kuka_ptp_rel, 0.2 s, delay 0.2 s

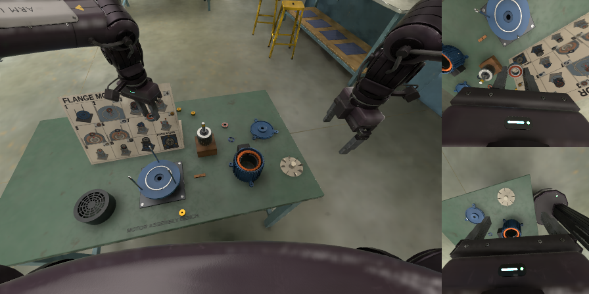R joints 148 58 -147 110 -77 24 41, 438 -350 1083, 0 0 -100, -100 0 0, 110. L joints 120 31 -126 85 -73 27 114, 556 217 1063, 0 0 -100, 43 90 0, 34. Torso joints 780. Base. Camera 128 -3 1480, 57 -2 -82, -3 -100 0

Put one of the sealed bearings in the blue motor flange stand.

R: PTP_REL {A1 -0.15, A2 -0.04, A3 0.00, A4 -0.01, A5 0.12, A6 -0.07, A7 0.06}
L: PTP_REL {A1 -0.22, A2 4.04, A3 0.46, A4 6.32, A5 0.16, A6 -3.80, A7 -14.30}
L: GRIP(28.9)
SET_torso({t1 0.8})
